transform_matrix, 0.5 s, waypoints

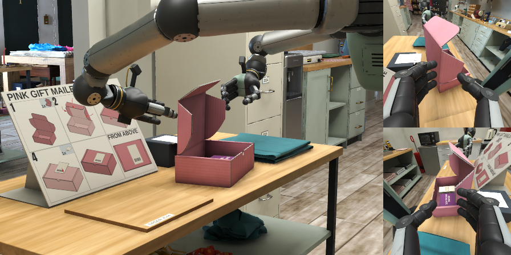R 589 -186 190, -21 91 -35, 98 22 0, 40, tips 0 -30 145, 23 28 147, 0 28 147, -23 28 147. L 593 184 198, -24 -91 -34, -97 25 3, 40, tips 0 29 145, 23 -28 146, 0 -28 146, -23 -28 147. Camera -316 1409 433, 55 -82 -18, -83 -56 0
right matrix: -0.072 0.975 -0.209 0.589 0.338 0.221 0.915 -0.186 0.938 -0.004 -0.345 0.190; gripper: 0.040; thumb: 0.000 -0.030 0.145; index: 0.023 0.028 0.147; middle: 0.000 0.028 0.147; ring: -0.023 0.028 0.147
left matrix: -0.061 -0.968 -0.243 0.593 -0.334 0.249 -0.909 0.184 0.941 0.026 -0.338 0.198; gripper: 0.040; thumb: 0.000 0.029 0.145; index: 0.023 -0.028 0.146; middle: 0.000 -0.028 0.146; ring: -0.023 -0.028 0.147

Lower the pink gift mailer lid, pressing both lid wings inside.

right matrix: -0.127 0.957 -0.260 0.649 0.323 0.287 0.902 -0.160 0.938 0.030 -0.346 0.188; thumb: 0.000 -0.029 0.145; index: 0.023 0.027 0.147; ring: -0.023 0.027 0.147
left matrix: -0.043 -0.998 -0.041 0.581 -0.338 0.053 -0.940 0.190 0.940 -0.026 -0.339 0.187; thumb: 0.000 0.029 0.144; index: 0.023 -0.027 0.146; ring: -0.023 -0.027 0.147
